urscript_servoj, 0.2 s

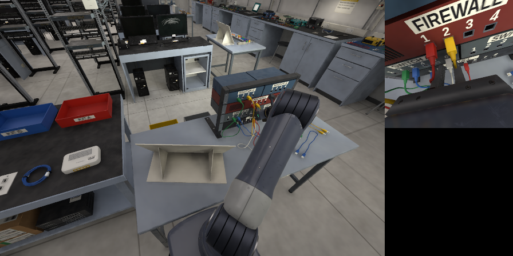R joints 56 57 62 56 46 -91, 546 -473 166, 73 -1 -68, 0 -100 1, 23. Torso joints 525. Base. Head -20 45. Camera 18 123 753, 66 -24 -71, -34 -94 0
servoj([0.9708, 0.9910, 1.0741, 0.9856, 0.8062, -1.5951])
rq_move(202)
set_torso([0.525])
set_base([0.000, 0.000, 0.0000])
set_head([-0.3507, 0.7855])

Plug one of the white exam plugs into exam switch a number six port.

servoj([0.9992, 0.9440, 1.1188, 0.9829, 0.8292, -1.6108])
rq_move(194)
set_base([0.000, 0.000, -0.0001])
